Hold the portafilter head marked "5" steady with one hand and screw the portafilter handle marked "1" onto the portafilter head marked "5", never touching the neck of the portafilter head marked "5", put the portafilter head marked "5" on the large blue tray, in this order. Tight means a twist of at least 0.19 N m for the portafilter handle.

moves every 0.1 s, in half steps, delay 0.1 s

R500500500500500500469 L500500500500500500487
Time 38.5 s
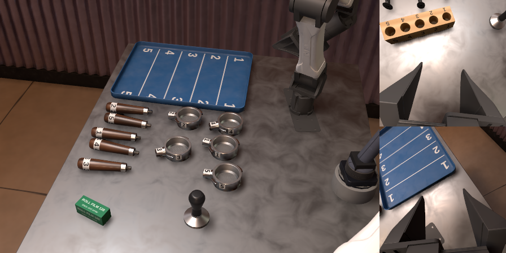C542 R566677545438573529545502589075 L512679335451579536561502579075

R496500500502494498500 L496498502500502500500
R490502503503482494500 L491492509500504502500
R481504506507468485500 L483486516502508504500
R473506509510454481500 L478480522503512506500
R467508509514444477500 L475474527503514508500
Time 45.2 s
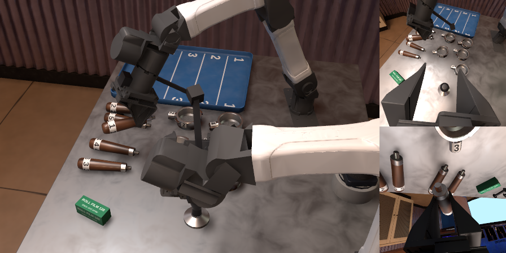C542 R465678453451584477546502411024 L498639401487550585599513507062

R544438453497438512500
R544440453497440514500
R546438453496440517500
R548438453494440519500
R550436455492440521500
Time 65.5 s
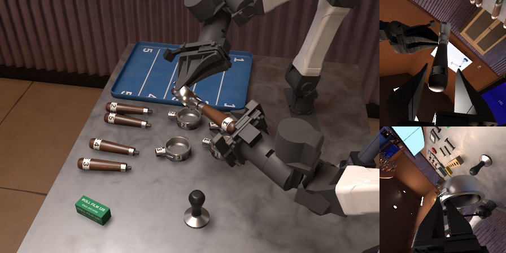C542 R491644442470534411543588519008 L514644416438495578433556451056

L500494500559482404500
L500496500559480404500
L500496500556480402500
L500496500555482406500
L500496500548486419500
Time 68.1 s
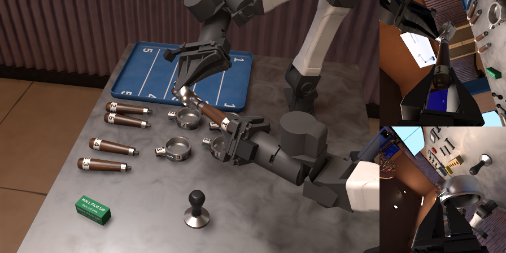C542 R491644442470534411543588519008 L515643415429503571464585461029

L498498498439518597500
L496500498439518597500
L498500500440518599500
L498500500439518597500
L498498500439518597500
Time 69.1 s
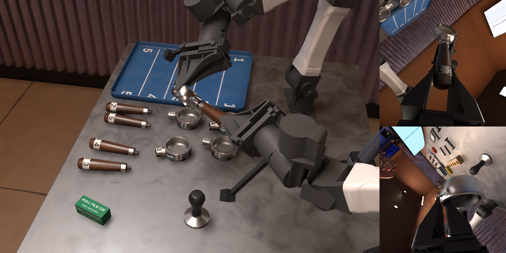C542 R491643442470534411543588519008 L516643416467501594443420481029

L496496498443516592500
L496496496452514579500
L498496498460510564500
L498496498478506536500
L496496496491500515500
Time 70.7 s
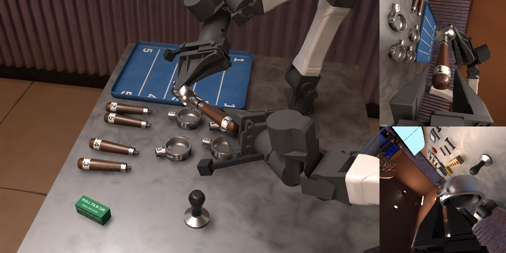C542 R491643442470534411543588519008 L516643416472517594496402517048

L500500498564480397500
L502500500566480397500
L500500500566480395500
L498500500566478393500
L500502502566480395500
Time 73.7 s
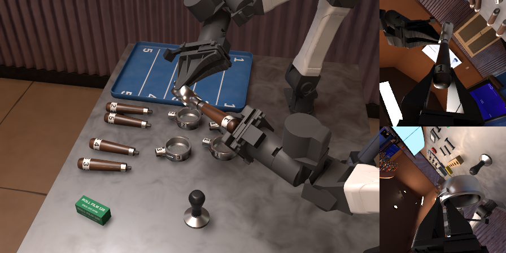C542 R491643442470534411543588519008 L516643416436495577433553448029

L498500500434520607500
L498500500434520607500
L498498500434520607500
L498498500434520607500
L498498500434520607500
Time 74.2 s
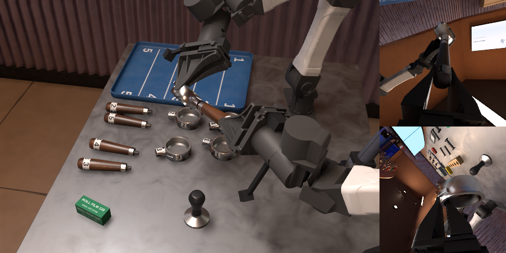C542 R491643442470534411543588519008 L516643416459494591422450462029

L496498502434520605500
L496498502434520607500
L498496500438518603500
L498496500447516590500
L498496498459512568500
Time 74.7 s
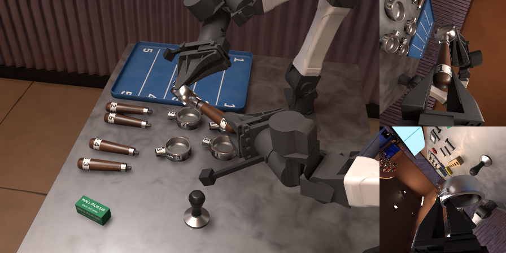C542 R491643442470534411543588519008 L516643417472517595493401516029

L500496500476508541500
L498496498
hold
hold
L500496500500500502519
hold
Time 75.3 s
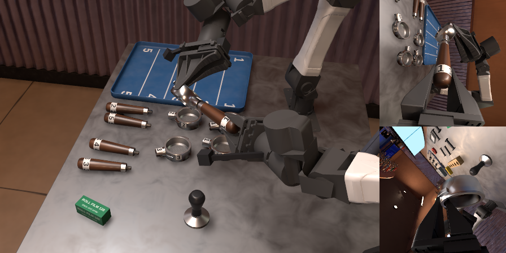C542 R491643442470534411543588519008 L516643416472524593517406530029

hold
hold
L498496500507496489500
L498496498521492468500
L498496498538486440500
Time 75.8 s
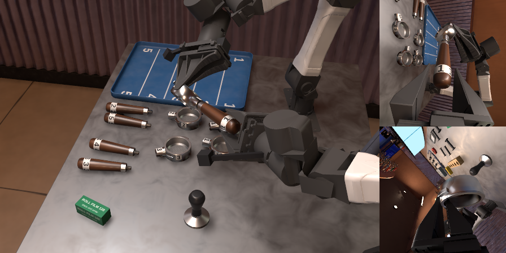C542 R491643442470534411543588519008 L516643417472523593515405528048

L502500500552484416500
L500500498562480401500
L502500500566480395500
L498500500566480395500
L500500502566480395500
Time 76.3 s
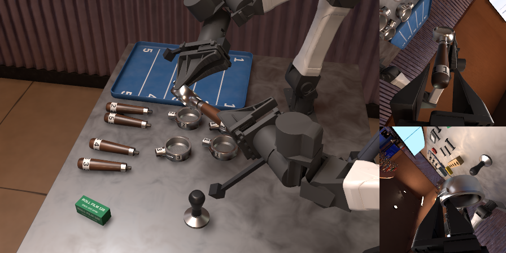C542 R491643442470534411543588519008 L515643416466503594447417483048

L500502498566480395500
L500502498566480395500
L500502502566480395500
L498502500566478395500
L500502500564478397500
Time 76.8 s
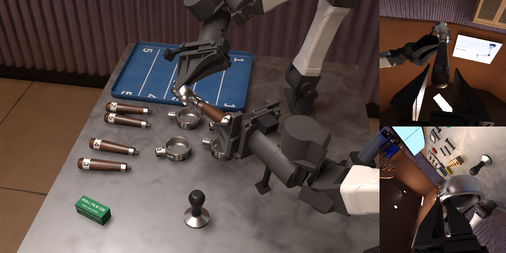C542 R491643442470534411543588519008 L515643416446491583416509446048

L500502500566480395500
L500498500566480395500
L500496500566478397500
L500494498566476395500
L500494500566478397500
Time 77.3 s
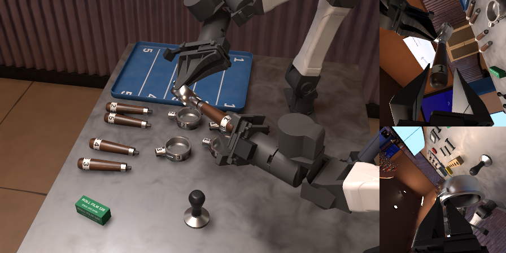C542 R491643442470534411543588519008 L515644416429507570476591466048

L500496500561480405500
L500496500550484421500
L500498500533488446460
L502496502516494474460
L500498500505498491460
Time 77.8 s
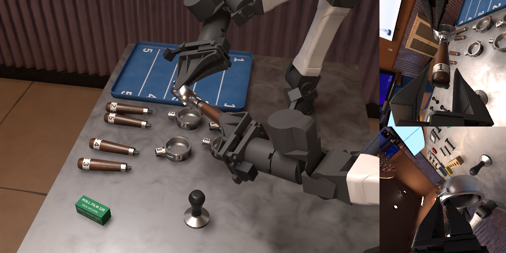C542 R491643442470534411543588519008 L515644416431528567547588512041

hold
L502500502493504511500
L502500502479508532500
L502500502462514562500
L500500500446518586500
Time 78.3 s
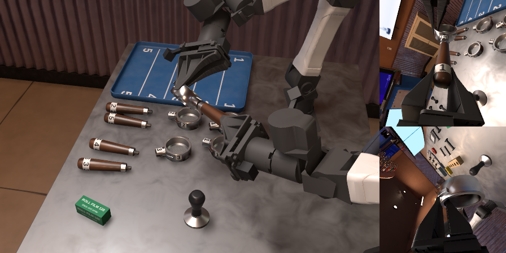C542 R491644442470534411543588519008 L515643416430526567542591508029

L502500502438522601500
L502500502434522605500
L502500502434522605500
L500502500434522605500
L500502502432522605500
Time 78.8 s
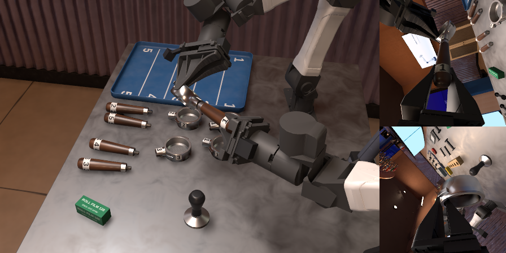C542 R491644442470534411543588519008 L515643416430502571461583460029

L500502502432520605500
L500502502434520605500
L498504498434520605500
L498504500432520607500
L498504500432520607500
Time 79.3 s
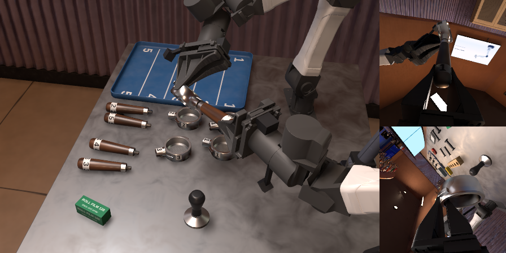C542 R491644442470534411543588519008 L516643416450491586414492449029

L496502500434520607500
L496502500434520605500
L496500500434518607500
L496500498434518605500
L494498497441516596500
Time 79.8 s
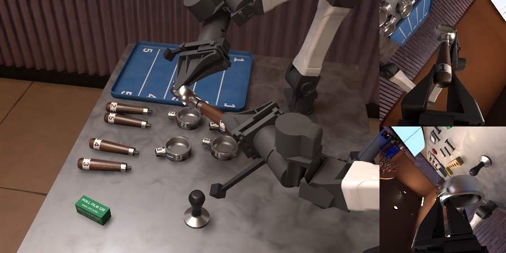C542 R490644442470534411543588519008 L516643417471506595460409494029

L496498498450514581500
L498496498465508556500
L496496498483502528500
hold
hold
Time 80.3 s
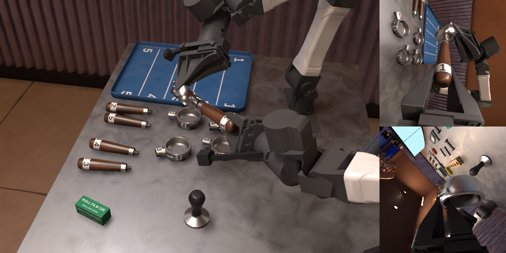C542 R491644442470534411543588519008 L516644417473524593517406529029

L496496496500498502519
hold
hold
hold
L496496498502496498500
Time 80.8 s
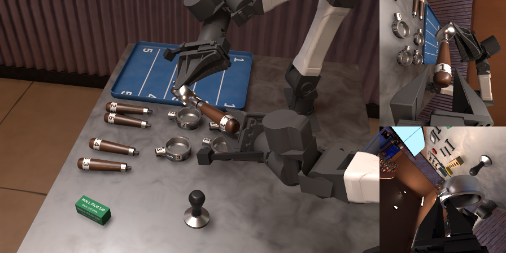C542 R491644442470534411543588519008 L516644417473524593518406530048

L496496500514494478500
L498496500529490453500
L500498502547486427500
L498502498557482406500
L502504500562480395500
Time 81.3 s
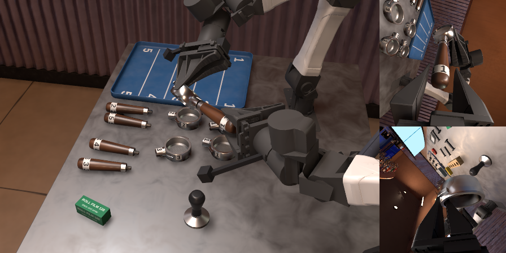C542 R491644442470534411543588519008 L515643417471512595480402507048

L502502500564480395500
L498502498564478395500
L498502498564480395500
L500500500566480393500
L502502502566480395500
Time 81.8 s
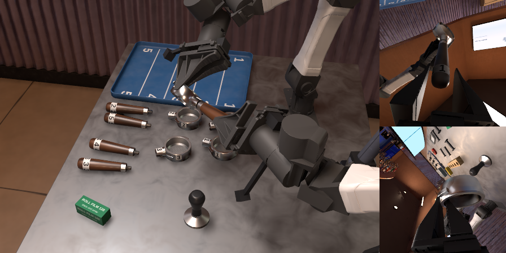C542 R491644442470534411543588519008 L515643417456493590417466456048

L498502498566478393500
L498502498564478395500
L500502500564478395500
L500498500566478395500
L500496500566478395500
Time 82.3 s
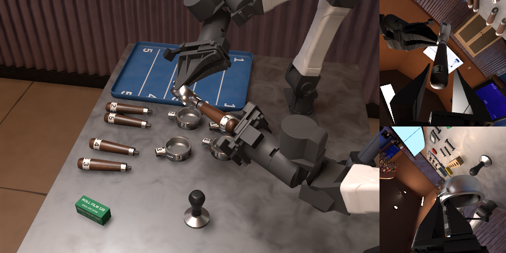C542 R491644442470534411543588519008 L515644416434498575443567451048

L500494500566478395500
L500494500564478397500
L500496500562478399500
L500496500555482412500
L500496500544486433460
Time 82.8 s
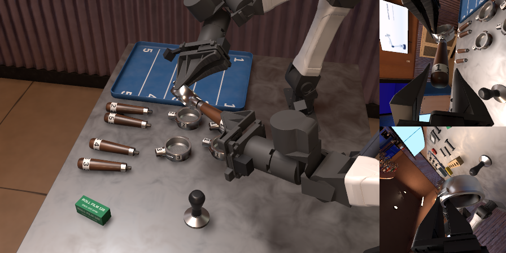C542 R491644442470534411543588519008 L515644416430523567529596498048

L502496500524492461460
L500498500508496483460
L500502500502498496490
L500502500498500502490
L500502500486504522490
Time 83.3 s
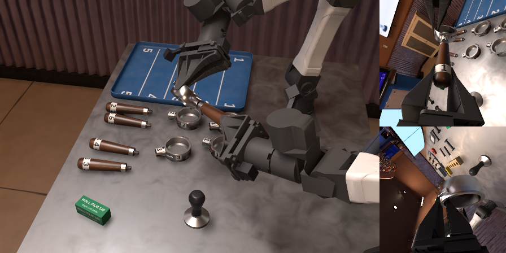C542 R491644442470534411543588520008 L515643416432528568550586514029

L500502500471510547500
L500502500453516575500
L502502502441520594500
L502502502436522603500
L500502500434520605500
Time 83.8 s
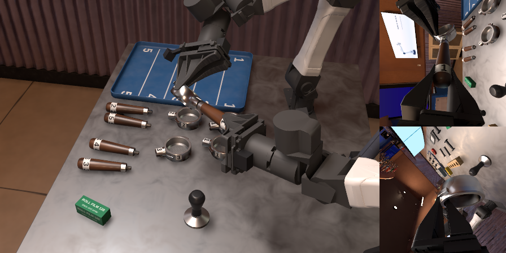C542 R491644442470535411543588520008 L515643416428512569496598479029

L502502502434522605500
L498502500434520607500
L500502502434522607500
L500502500434522605500
L500502502436522605500
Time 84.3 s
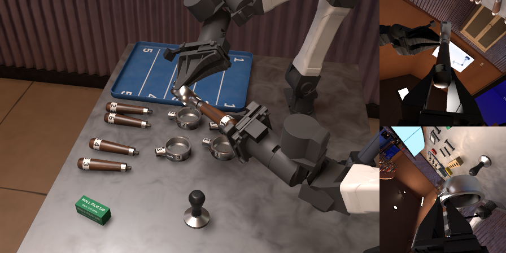C542 R491644442470535411543588520008 L515643417441492580422533446029

L500502502434522607500
L500500502436520607500
L500500502434520607500
L498500500434520607500
L498498498436520607500
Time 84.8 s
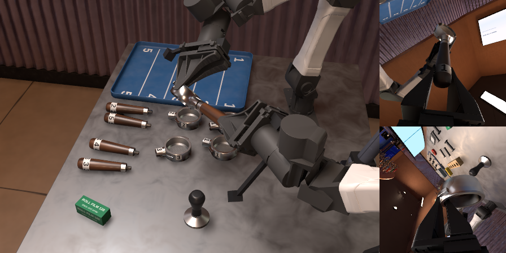C542 R490644442470535411543588520008 L516643417464498593431433472029

L500498500436522605500
L500498500436520603500
L500498500445518590500
L498498500459514568500
L500498502476508539500
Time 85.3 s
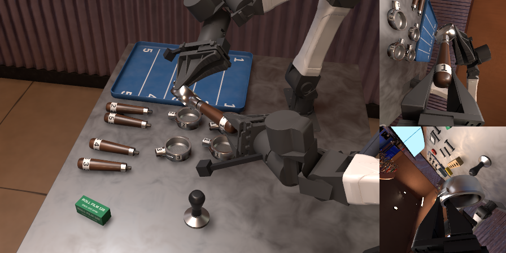C542 R490644442470535411544588519008 L516644417473521594506403523029

hold
L498496498498500504500
hold
hold
L500498502500500502519
hold
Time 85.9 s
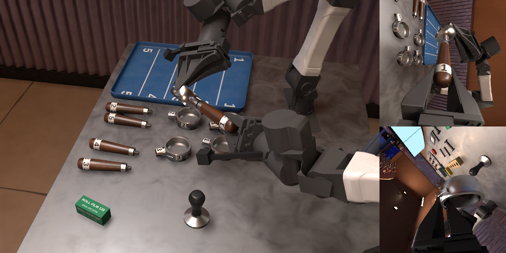C542 R491644442470535411544588519008 L516644417473524593518406530030

hold
hold
L498500500502500496500
L498500500514496477500
L500498500529490453500
L498498498545484427500
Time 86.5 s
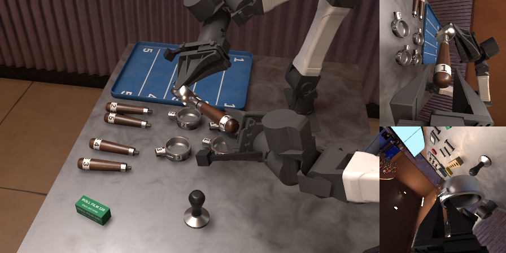C542 R491644442470535411544588519008 L516644417473523594512404527048

L498500498557480406500
L500500500562480397500
L500500498564480395500
L500502502566480395500
L500502500564480395500
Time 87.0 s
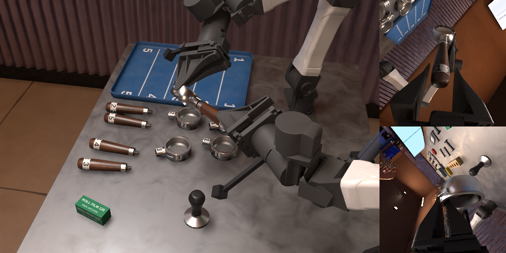C542 R491644442470535411544588519008 L515643417466501594440423478048

L498502498564478393500
L502502500566480395500
L500502498566478395500
L500502500566478395500
L500500500566478393500
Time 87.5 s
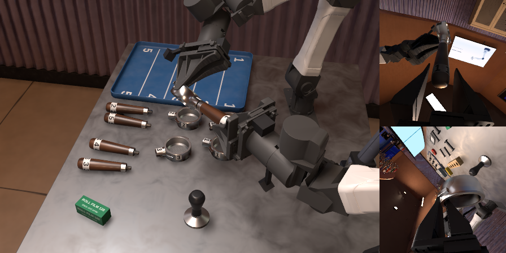C542 R491644442470535411544588519008 L515643417444492582418519446048

L500498500566478395500
L500496500566478395500
L500496500566478395500
L500496500566478395500
L500496500562478399500
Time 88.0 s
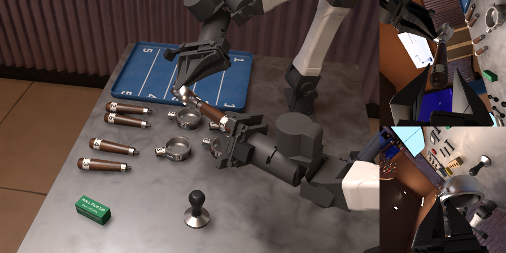C542 R491644442470535411544588519008 L515644417429510570485595471048

L500496500553482412500
L500496500544486433460
L500496502526492461460
L498496500510496483460
L500500500502500496490
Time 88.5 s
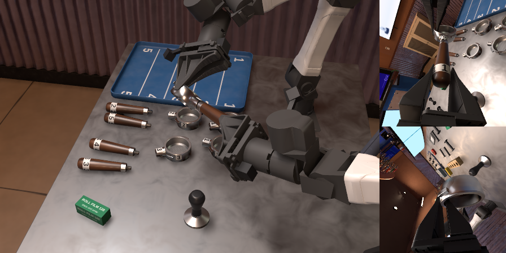C542 R491644442470535411544588520008 L515644417432528568548586513029

L500500502496502502490
L502500502484506522490
L500500500471510547500
L498502500453514575500
L500502502441520594500
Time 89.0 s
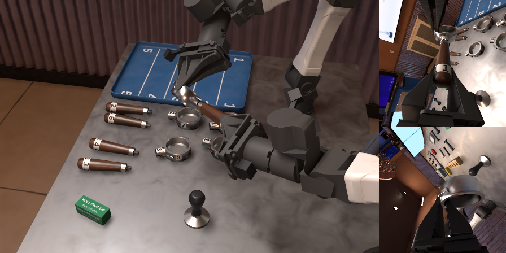C542 R491644442470535411544588520008 L515643416430525567537593504029

L500500500436520605500
L500502500434522607500
L498502500434520605500
L500502502434522607500
L498502498434520607500
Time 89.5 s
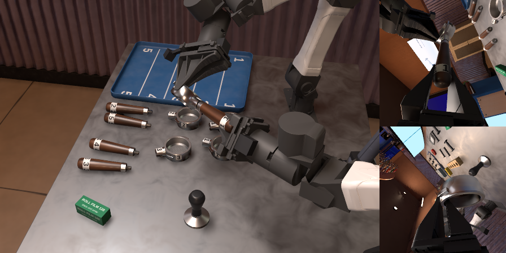C542 R491644442470535411544588520008 L515643417432500574453577456029

L498500502436520605500
L498500500434520607500
L498500500435522609500
L498500500436520607500
L498500500436520607500
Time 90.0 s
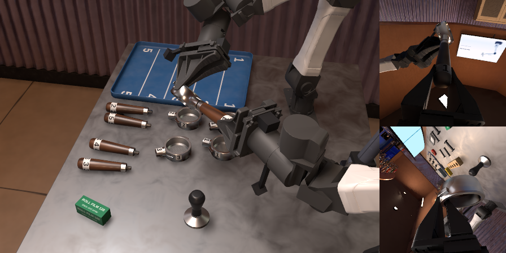C542 R490644442470535411544588520008 L515643417453492588414480452029

L498498500436520607500
L498498500434520607500
L498498500434520607500
L498498498438520603500
L498498498447516590500
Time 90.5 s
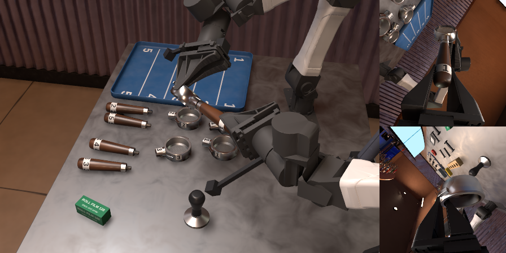C542 R490644442469535412544588520008 L516644417472510595468405500029

L498498500459512570500
L498496498476506541500
hold
hold
hold
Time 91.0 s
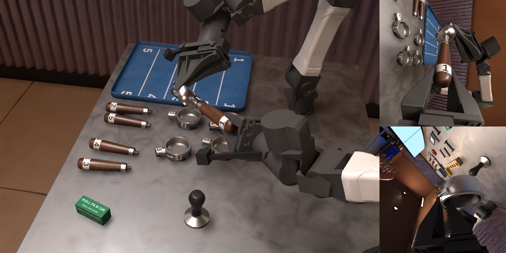C542 R490644442469535411544588520008 L516644417473524593518406530029

L498496498500500502519
hold
hold
hold
L498496500507496487500
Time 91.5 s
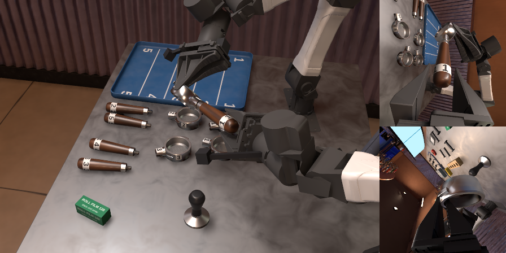C542 R490644442469535411544588520008 L515644417473524593518406530048

L498496500521492466500
L496496500538486440500
L500498502554484416500
L498502498560480399500
L502502500562480395500
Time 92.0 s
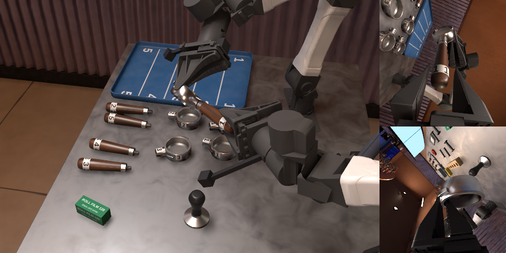C542 R490644442469535411544588520008 L515643417471510595471404501048

L500502500564480393500
L500504500566480393500
L502504502564480395500
L500500498564478395500
L498500500566478395500
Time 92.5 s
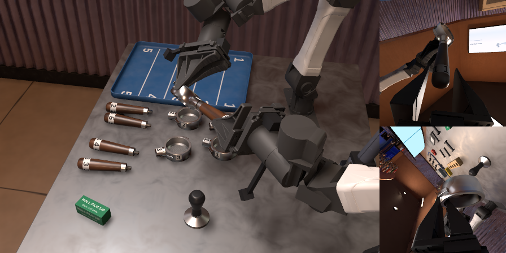C542 R490644442469535411544588520008 L515644417454492588415477453048

L500500500566480395500
L500500500564480395500
L500502500564480393500
L500498500564478395500
L500496500566476395500
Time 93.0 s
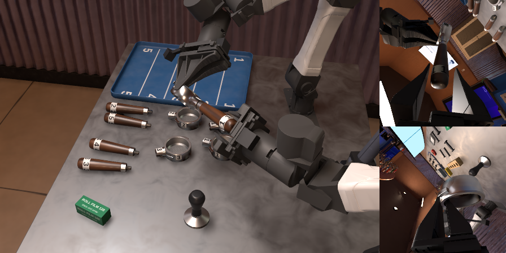C542 R490644442469535411544588520008 L515645417433500574450574455048

L500494500566478395500
L500494500564478395500
L502496502559480404500
L498496498548482421500
L498496498533488446460
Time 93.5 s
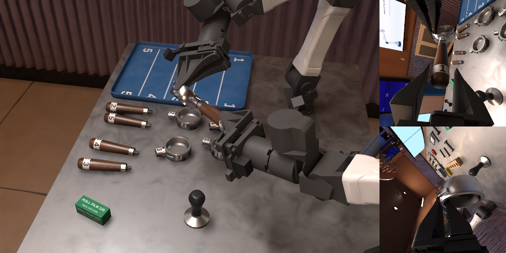C542 R490644442469535411544588520008 L515645417431525568535594502048

L500496502517494474460
L500498502505498491465
hold
L500500500493502511500
L500500500479508534500
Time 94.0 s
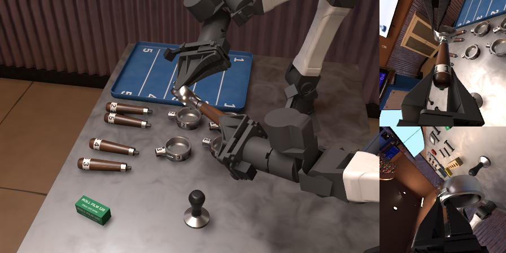C542 R490644442470535411544588520008 L515644417433529568550586513029

L500500500462512562500
L502500502448518586500
L498500500440520601500
L500500500436522607500
L500498502434522607500
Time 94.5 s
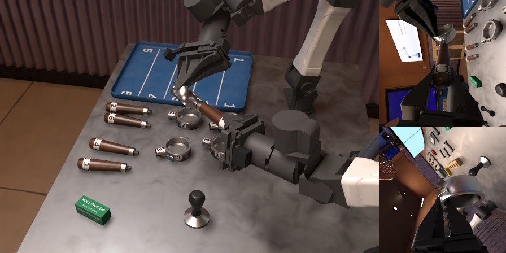C542 R490644443469535412544588520008 L514644417429510569488596474029

L500498502434522607500
L500498500436522607500
L500500502436522607500
L500498502436522607500
L500498500436522607500
